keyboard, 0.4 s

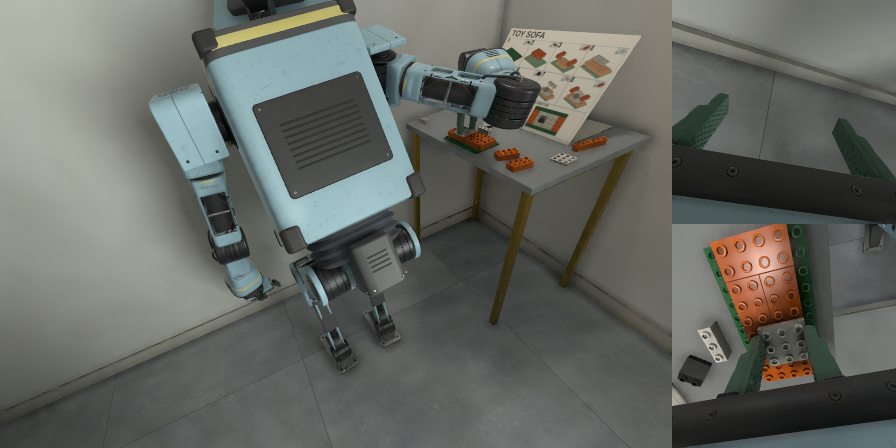R 371 484 1012, 0 100 1, -92 1 -40, 41. L -497 1016 840, -1 84 54, 91 -22 35, 110. Base. Camera 1251, -11 63 77, 98 18 0

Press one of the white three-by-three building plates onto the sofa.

R> f11 x39
